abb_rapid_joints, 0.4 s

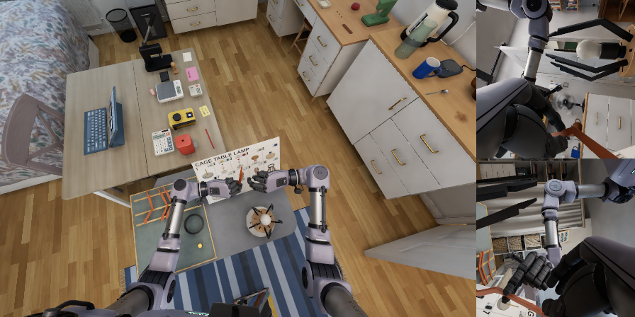R joints 5 4 95 89 -99 -127, 402 -39 307, 32 80 -50, -67 57 47, 15, tips 15 32 124, 22 62 125, 5 62 126, -11 40 66, -27 38 59. L joints -6 0 93 88 -77 -139, 398 20 237, 60 -66 -46, 41 74 -52, 0, tips 16 -38 124, 21 -57 125, 5 -45 62, -12 -43 56, -28 -40 51. Torso joints 639. Base. Head 5 69. Camera 216 5 1006, 36 3 -93, 9 -100 0
T_ROB_R: MoveAbsJ [5.0,3.8,95.4,88.7,-99.3,-127.3], vmax, fine, tool0;
T_ROB_R: g_MoveTo 14.8;
T_ROB_R: Set_thumb [15.2,32.0,124.4];
T_ROB_R: Set_index [21.8,62.0,125.1];
T_ROB_R: Set_middle [5.0,61.5,125.6];
T_ROB_R: Set_ring [-11.3,40.2,65.7];
T_ROB_R: Set_little [-27.1,37.8,59.1];
T_ROB_L: MoveAbsJ [-6.2,0.4,92.5,88.1,-76.7,-138.8], vmax, fine, tool0;
T_ROB_L: g_MoveTo 0.0;
T_ROB_L: Set_thumb [15.7,-37.7,124.0];
T_ROB_L: Set_index [21.3,-56.9,125.3];
T_ROB_L: Set_middle [5.0,-44.6,62.4];
T_ROB_L: Set_ring [-11.7,-42.6,56.1];
T_ROB_L: Set_little [-27.7,-39.8,51.4];
Set_torso [638.8];
Set_base [0.0,0.0,0.0];
Set_head [5.1,68.7];

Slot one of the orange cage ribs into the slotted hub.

T_ROB_R: MoveAbsJ [9.0,-1.6,91.9,79.5,-102.2,-122.5], vmax, fine, tool0;
T_ROB_R: Set_thumb [15.3,32.0,124.4];
T_ROB_R: Set_index [21.6,62.1,125.0];
T_ROB_R: Set_ring [-11.5,40.1,65.8];
T_ROB_R: Set_little [-27.2,38.0,58.8];
T_ROB_L: MoveAbsJ [-6.2,0.4,92.5,88.1,-76.7,-138.7], vmax, fine, tool0;
T_ROB_L: Set_thumb [19.1,-50.0,119.8];
T_ROB_L: Set_index [20.3,-44.2,120.4];
T_ROB_L: Set_middle [5.0,-44.6,62.3];
T_ROB_L: Set_ring [-11.6,-42.7,56.1];
T_ROB_L: Set_little [-27.5,-39.9,51.3];
